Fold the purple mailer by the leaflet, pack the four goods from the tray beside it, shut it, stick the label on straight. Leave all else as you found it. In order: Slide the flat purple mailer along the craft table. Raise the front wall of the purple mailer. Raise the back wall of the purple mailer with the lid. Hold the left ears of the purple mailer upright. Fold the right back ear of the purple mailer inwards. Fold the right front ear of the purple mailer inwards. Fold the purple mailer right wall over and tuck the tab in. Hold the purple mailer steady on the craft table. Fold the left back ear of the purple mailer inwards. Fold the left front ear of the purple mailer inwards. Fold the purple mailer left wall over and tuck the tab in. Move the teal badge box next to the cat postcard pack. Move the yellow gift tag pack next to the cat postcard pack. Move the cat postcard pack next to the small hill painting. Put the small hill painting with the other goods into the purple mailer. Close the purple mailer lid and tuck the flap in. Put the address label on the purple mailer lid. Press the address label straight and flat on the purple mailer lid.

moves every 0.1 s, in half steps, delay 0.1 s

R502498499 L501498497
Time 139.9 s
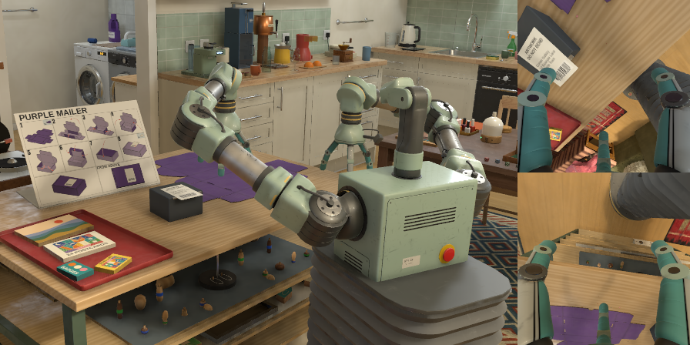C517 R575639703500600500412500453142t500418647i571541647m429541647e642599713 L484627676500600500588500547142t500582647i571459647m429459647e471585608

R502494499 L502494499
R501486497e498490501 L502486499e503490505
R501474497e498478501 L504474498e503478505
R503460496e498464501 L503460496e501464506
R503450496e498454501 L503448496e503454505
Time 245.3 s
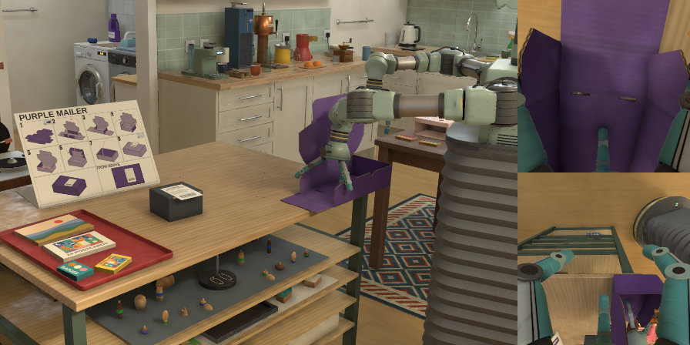C517 R610636832492599491530494405106t500443646i559534647m451529647e684573842 L567664742487598483401489512142t500612627i599443625m438462646e581586685

Ri494496500
Ri494496500
hold
R490498489
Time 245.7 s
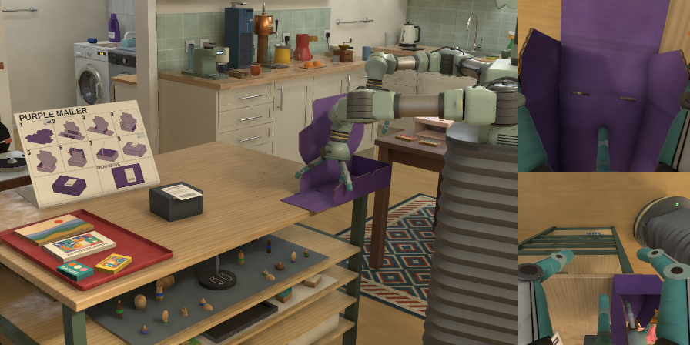C517 R609636832492599491530494405100t500443646i551530646m451529647e684573842 L567664742487598483401489512142t500612627i599443625m438462646e581586685

R473498471
R454498453
R445498444
R469498444500502500500
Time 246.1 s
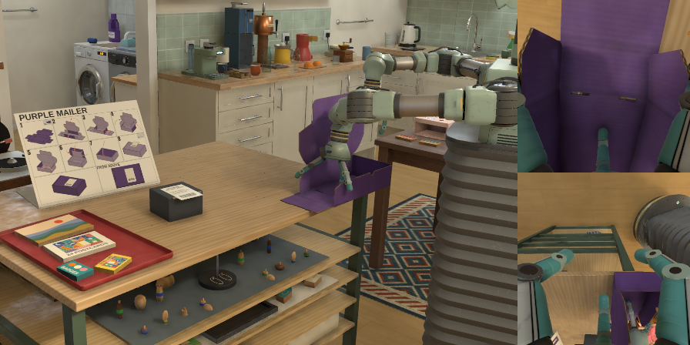C517 R606636829492599491530494405099t500443646i550529646m451529647e680573841 L567664742487598483401489512142t500612627i599443625m438462646e581586685

R520496449500506500500
R560494445502516499500i499500500
R578494435502528499500
R566494418500538500500
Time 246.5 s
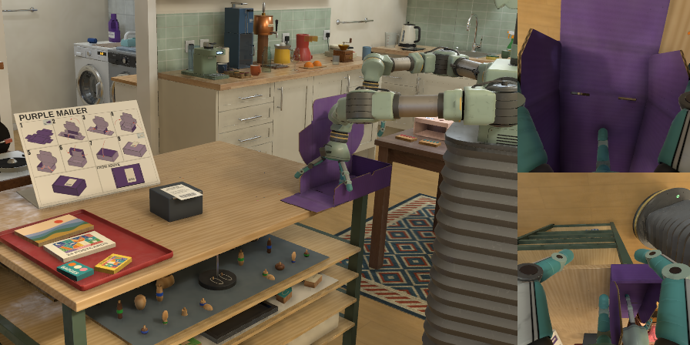C517 R606635820492599492527494404099t500443646i550529646m451529647e679573841 L567664742487598483401489512142t500612627i599443625m438462646e581586685

R545496404498544501500
R519498394495546504500e481510493 Lt500500499i498501502m499501501
R495502390493548510500 Lt500499499i497502503m498501501
R469506395492550515500m498506499 Li496503504m497502501
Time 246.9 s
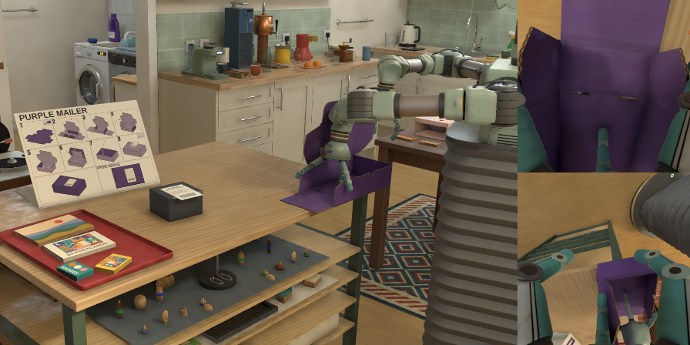C517 R615635806489599494503494400096t500443646i549529646m452523647e683574842 L568664742487598483401489512142t500611627i599443625m438463646e581586685

R444508405491552518500m496508499 Lt500499500i496503504m496501502
R423508426493554519500m495509499 Lt500501499i498501502m497501502
R411512451496554520500m495508499 Lt500502499i500499500m498500502
R419510474497546517500m495506499
